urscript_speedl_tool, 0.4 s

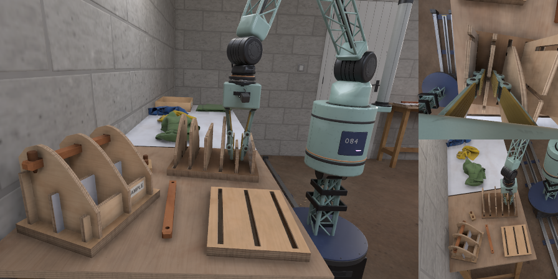R 109 286 824, 0 100 0, -100 0 10, 21. Camera 338, 1 28 96, 100 -4 0

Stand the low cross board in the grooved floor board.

speedl(in_tool([0.000, 0.000, 0.000, 0.00, 0.00, 0.00]), a=5)
rq_move(253)
